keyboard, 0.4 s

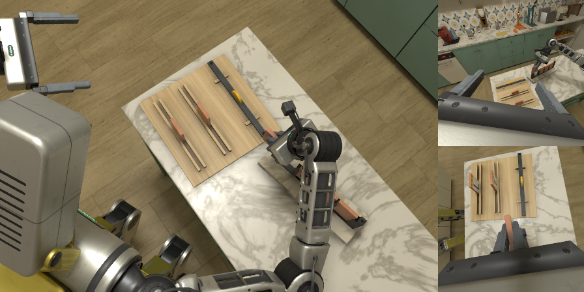R 130 920 318, -35 86 38, 74 0 67, 9. L -259 613 376, 87 40 30, 19 29 -94, 110. Base. Camera 1117, -1 95 31, 100 1 0

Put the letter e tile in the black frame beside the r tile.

R> d46 f18 s19 q3 x9
